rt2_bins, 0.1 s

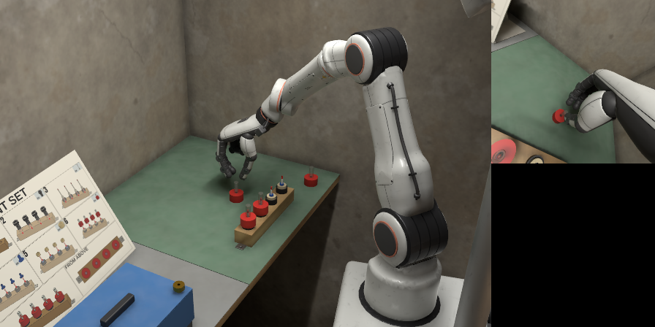R 540 -398 94, 3 0 -100, 97 -23 3, 19, tips 21 47 176, 34 87 178, 9 87 178, -14 58 93, -30 56 84. Base. Camera 115 1012 959, 24 -84 -49, -96 -27 -1

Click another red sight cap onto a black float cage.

0 128 128 123 128 128 128 220 128 128 128 128 128 128 128 128 128 128 128 128 128 128 128 128 128 128
